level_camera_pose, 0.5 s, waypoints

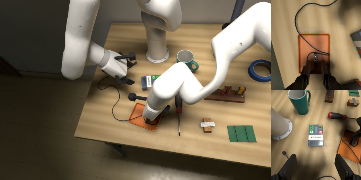R -132 716 492, 57 82 2, 3 0 -100, 89. L -53 768 318, -24 96 11, 40 0 91, 28. Camera 1615, -13 86 49, 99 15 0
R467679373557582502503500400089 L487692329476596511540500591028

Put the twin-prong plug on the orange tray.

L495674326476597510540500592028
